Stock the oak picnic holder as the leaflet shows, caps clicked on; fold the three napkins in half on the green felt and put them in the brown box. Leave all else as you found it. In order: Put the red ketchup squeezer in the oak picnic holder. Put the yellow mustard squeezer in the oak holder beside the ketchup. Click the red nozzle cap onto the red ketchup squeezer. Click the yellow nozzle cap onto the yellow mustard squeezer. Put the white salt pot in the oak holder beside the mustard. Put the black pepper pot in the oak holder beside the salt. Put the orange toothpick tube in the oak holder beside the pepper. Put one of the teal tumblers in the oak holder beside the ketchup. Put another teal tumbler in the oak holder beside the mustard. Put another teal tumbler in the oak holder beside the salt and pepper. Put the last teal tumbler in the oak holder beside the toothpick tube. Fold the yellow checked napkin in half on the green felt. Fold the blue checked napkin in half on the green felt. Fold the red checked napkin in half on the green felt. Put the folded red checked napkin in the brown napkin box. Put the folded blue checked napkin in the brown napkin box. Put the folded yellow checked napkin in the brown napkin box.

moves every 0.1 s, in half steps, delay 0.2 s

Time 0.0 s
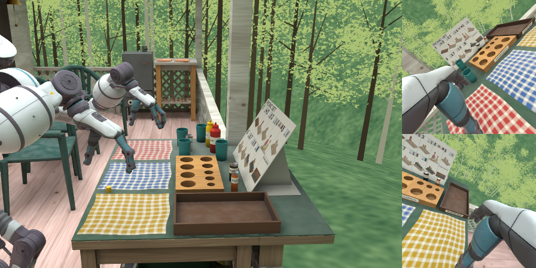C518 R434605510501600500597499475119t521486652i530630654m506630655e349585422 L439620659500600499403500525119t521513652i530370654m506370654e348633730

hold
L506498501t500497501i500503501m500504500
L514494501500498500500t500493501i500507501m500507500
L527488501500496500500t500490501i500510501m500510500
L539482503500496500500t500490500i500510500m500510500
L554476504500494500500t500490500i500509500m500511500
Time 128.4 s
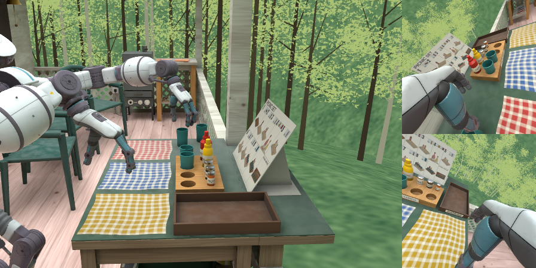C518 R434606510501600500597499475119t521486652i530630654m506630655e348584422 L480616668500600500425500566078t521491653i534393655m509393655e362581736

L497528572
L497550551
L498560525
L499558508
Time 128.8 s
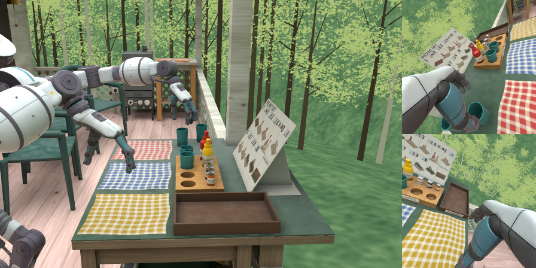C518 R434605510501600500597499475119t521486652i530630654m506630655e348584422 L479622683500600500425500566078t521491653i534393655m509393655e356582739

L500548500500500500500
L500538500
L500526500
L498518500
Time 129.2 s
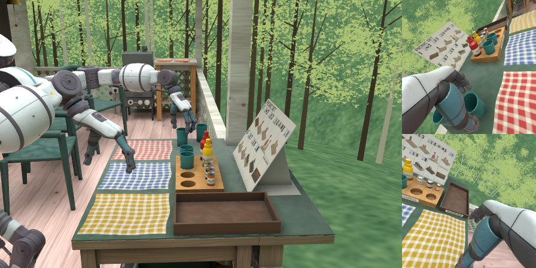C518 R434606510501600500597499475119t521486652i530630654m506630655e348584422 L479633684500600500425500566078t521491653i534393655m509393655e355583739

L500508500
hold
hold
hold
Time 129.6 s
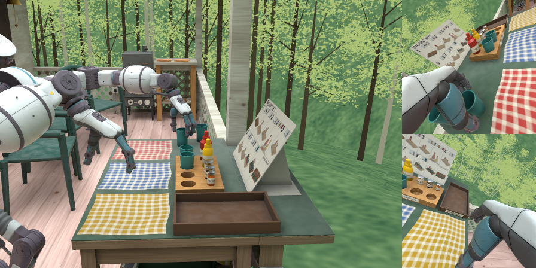C518 R434606510501600500597499475119t521486652i530630654m506630655e348584422 L479635684500600500425500566078t521491653i534393655m509393655e355583739

hold
Lt500496500i500503500m500504500
Lt500492500i500507500m500507500
Lt500489500i500510500m500510500
Lt500489500i500510500m500510500
Lt500490500i500510500m500511500
Lt500493500i500505500m500505500
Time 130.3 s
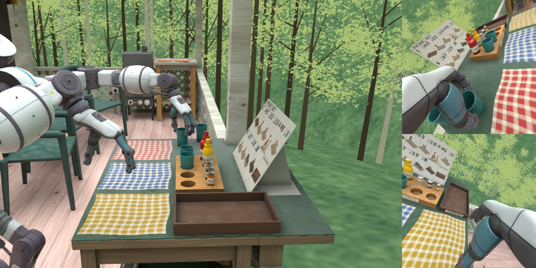C518 R434606510501600500597499475119t521486652i530630654m506630655e349584422 L479635684500600500425500566057t521481653i534403655m509403655e355583739

Lt500502500i500501500m500501500
Lt501496499i500502499m500503499
Lt501489498i499505499m500506498
Lt501484498i499507499m500508498
Lt501485498i499507499
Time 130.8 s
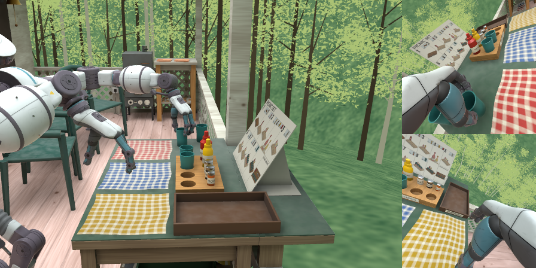C518 R434606510501600500597499475119t521486652i530630654m506630655e348584422 L479635684500600500425500566051t521478653i534407654m509407655e355583739

Lt501484498i499509499m500509498
Lt501484497
hold
hold
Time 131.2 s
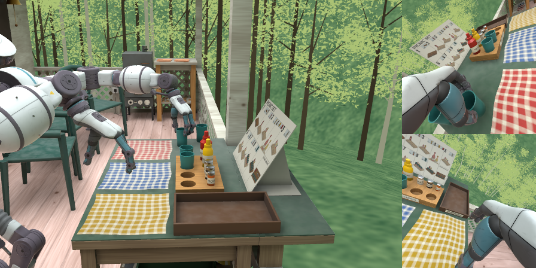C518 R434606510501600500597499475119t521486652i530630654m506630655e348584422 L479635684500600500425500566049t522477653i533408655m509408654e355583739

L500494500
L500484500
L500472500
L500464500
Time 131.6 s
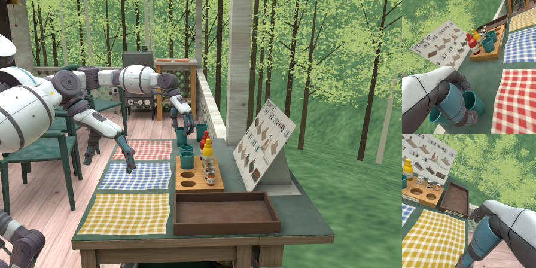C518 R434606510501600500597499475119t521486652i530630654m506630655e349584422 L479634684500600500425500566048t522477653i533408655m509408654e355583739

L500452498
L501442494
L502438475
L504438455
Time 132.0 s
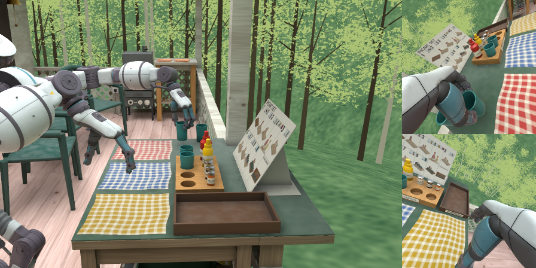C518 R434606510501600500597499475119t521486652i530630654m506630655e348584422 L479624684500600500425500566048t522477653i533408655m509408654e355582739

L504452432
L503468418
L504476412
L504478412
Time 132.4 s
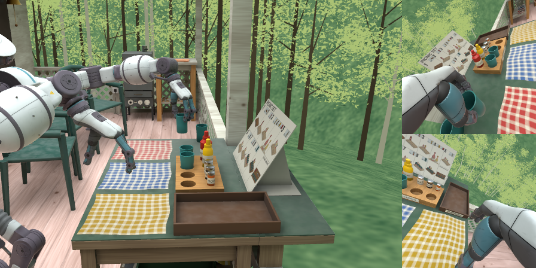C518 R434606510501600500597499475119t521486652i530630654m506630655e348584422 L479613671500600500425500566048t522477653i533408655m509408654e362582736

L504480410e541494480
L506480409
L506482409
L506486409t500484498
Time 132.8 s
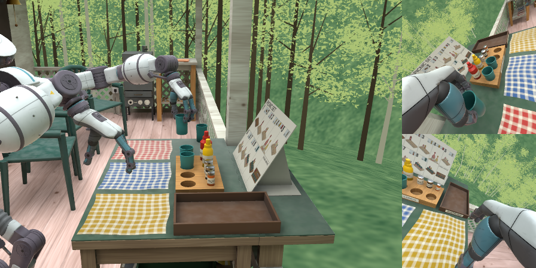C518 R434605510501600500597499475119t521486652i530630654m506630655e349584422 L481609651500600500425500566048t522477653i533408655m509408654e372581731

L506488409
L508488409e552492464
L508492407
L508494409
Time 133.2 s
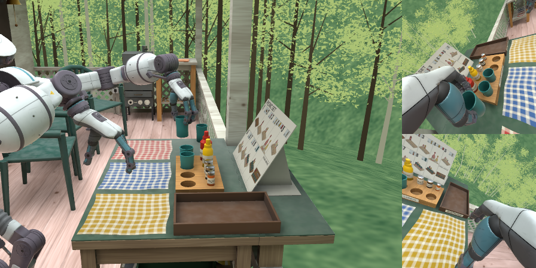C518 R434606510501600499597499475119t521486652i530630654m506630655e349584422 L482606632500600500425500566049t521477653i533408655m509408654e383581724

L510498409
L510500409
L510500409e552490450
L510500409
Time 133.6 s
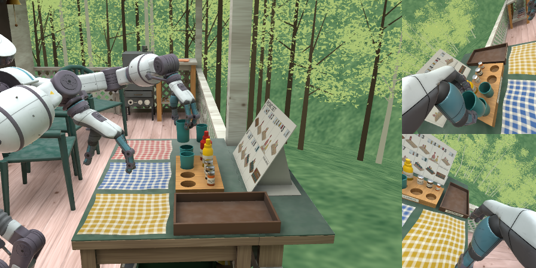C518 R434605510501600499597499475119t521486652i530630654m506630655e349584422 L484606612499600500425500566049t521477653i533409655m509408654e395580714

L510498409
L510502409
L512500408502500498500e550492438
L510504411e546492439
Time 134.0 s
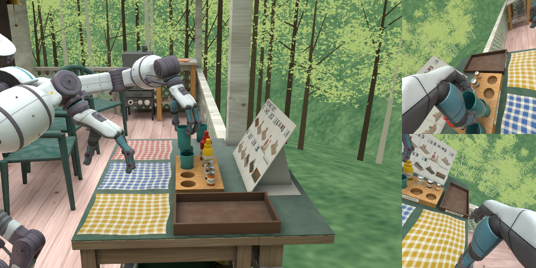C518 R434606510501600499597499475119t521486652i530630654m506630655e348584422 L486605592499600500425500566049t521477653i533409655m509408654e406579702

L509520425e535502449
L508540446e524512463
L507554472e510520486
L505558495
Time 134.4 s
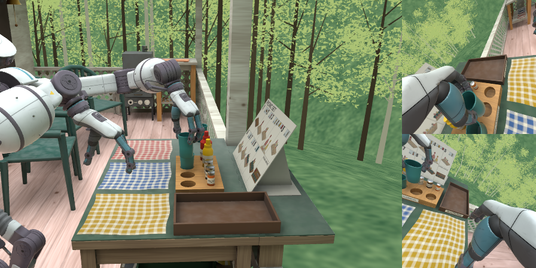C518 R434605510501600500597499475119t521486652i530630654m506630655e349584422 L489610575500600501425499566049t521477653i533409655m509408654e415579690

L503550504
L502540502
L502526500
L500518500
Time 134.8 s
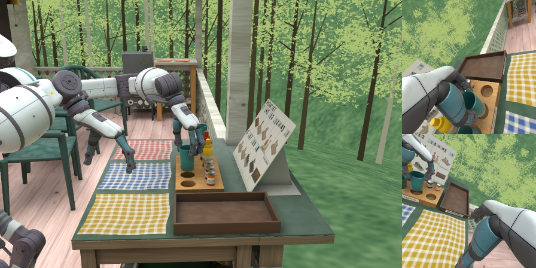C518 R434605510501600500597499475119t521486652i530630654m506630655e349585422 L490621575500600501425500566049t521477653i533409655m509408654e415584691

L500508502
hold
hold
hold
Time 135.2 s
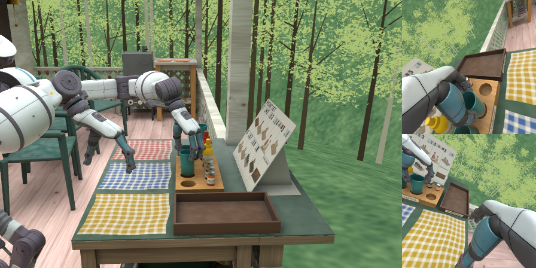C518 R434606510501600500597499475119t521486652i530630654m506630655e349585422 L490623575500600501425500566049t521477653i533409655m509408654e414585691

L500500500500500502500
hold
hold
hold
hold
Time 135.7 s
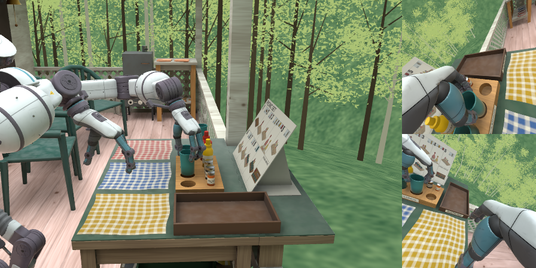C518 R434606510501600500597499475119t521486652i530630654m506630655e349585422 L490623575499600501425499566049t521477653i533409655m509408654e414585691

L500502498
L500504498
L500506500
L500508500500500502500
L500510500
L500510500
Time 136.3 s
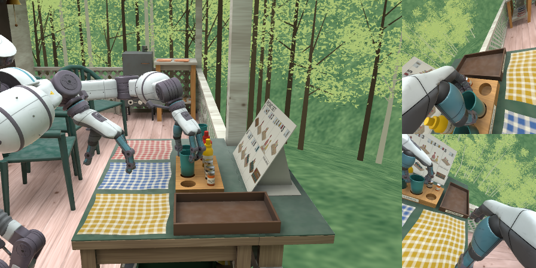C518 R434606510501600500597499475119t521486652i530630654m506630655e349585422 L490624575499600501425499566049t521477653i533409655m509408654e415585690

L500510500
L500510500
L500510500
L500510500
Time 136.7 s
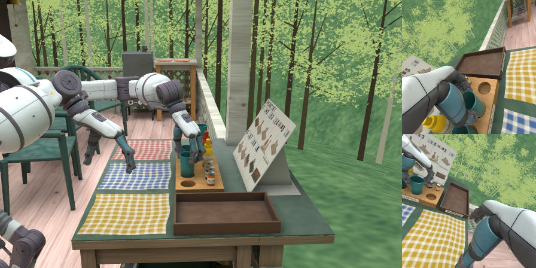C518 R434606510501600500597499475119t521486652i530630654m506630655e349585422 L490626575498600501425498566049t521477653i533409655m509408654e415587690

L500510500
L500510500e497496505
L500510500
L500508500
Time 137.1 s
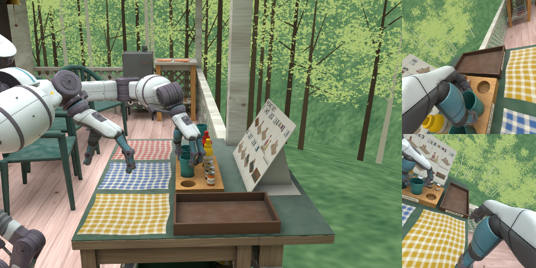C518 R434606510501600500597499475119t521486652i530630654m506630655e349584422 L490629575498600501425498566049t521477653i533409655m509408654e414587691

L500512500
L500510500
L500510500
L500510500
